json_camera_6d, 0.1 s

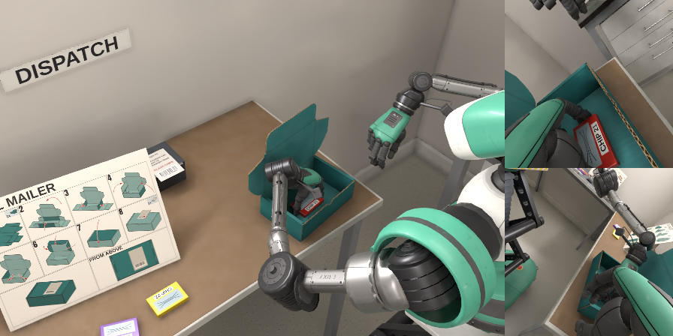R 354 -24 1461, -1 72 69, -74 45 -49, 32, tips 15 23 124, 24 70 126, 6 70 125, -10 40 67, -21 40 59. L 154 94 1523, 1 70 71, -69 52 -50, 81, tips 15 1 125, 23 -96 127, 6 -94 126, -10 -43 56, -22 -42 51. Base. Camera 1137, 1 -72 -69
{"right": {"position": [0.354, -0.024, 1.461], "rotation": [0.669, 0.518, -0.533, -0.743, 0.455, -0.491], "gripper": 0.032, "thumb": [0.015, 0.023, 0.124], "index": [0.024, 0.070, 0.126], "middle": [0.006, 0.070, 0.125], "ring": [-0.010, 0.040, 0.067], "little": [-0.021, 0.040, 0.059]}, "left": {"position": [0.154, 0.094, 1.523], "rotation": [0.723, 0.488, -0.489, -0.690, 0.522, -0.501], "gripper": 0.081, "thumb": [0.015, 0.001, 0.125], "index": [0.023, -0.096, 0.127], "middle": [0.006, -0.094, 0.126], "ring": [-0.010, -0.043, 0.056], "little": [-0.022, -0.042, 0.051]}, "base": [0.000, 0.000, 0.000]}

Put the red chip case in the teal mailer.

{"right": {"position": [0.354, -0.024, 1.461], "rotation": [0.670, 0.517, -0.532, -0.742, 0.456, -0.492], "gripper": 0.031, "thumb": [0.015, 0.024, 0.124], "index": [0.024, 0.070, 0.125], "middle": [0.006, 0.070, 0.125], "ring": [-0.010, 0.041, 0.066], "little": [-0.021, 0.040, 0.059]}, "left": {"position": [0.155, 0.094, 1.522], "rotation": [0.723, 0.488, -0.489, -0.690, 0.522, -0.501], "gripper": 0.067, "thumb": [0.015, -0.013, 0.126], "index": [0.023, -0.095, 0.128], "middle": [0.006, -0.083, 0.125], "ring": [-0.011, -0.043, 0.056], "little": [-0.022, -0.042, 0.051]}, "base": [0.000, 0.000, 0.000]}
